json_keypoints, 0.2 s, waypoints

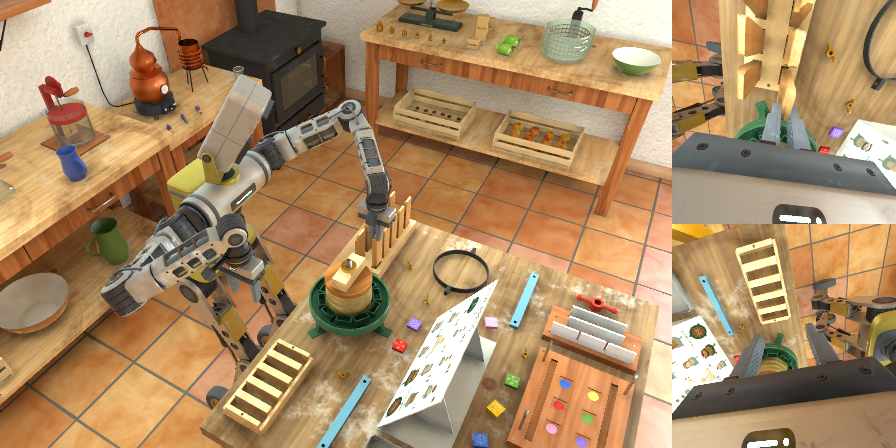R 340 -292 352, 0 0 -100, -100 0 0, 58. L 455 209 183, 0 -1 -100, 100 -3 0, 10. Base. Camera 1005 -924 1358, -39 63 -67, 86 50 -3
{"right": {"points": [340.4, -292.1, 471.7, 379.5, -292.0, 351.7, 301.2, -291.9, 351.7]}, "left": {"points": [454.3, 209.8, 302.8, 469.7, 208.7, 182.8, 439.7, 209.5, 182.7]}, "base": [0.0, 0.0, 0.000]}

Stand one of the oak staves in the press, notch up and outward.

{"right": {"points": [340.5, -292.2, 471.6, 379.6, -292.1, 351.6, 301.3, -292.0, 351.6]}, "left": {"points": [461.8, 198.8, 334.5, 471.8, 196.1, 214.6, 452.1, 201.6, 214.5]}, "base": [-0.2, -0.1, 0.000]}
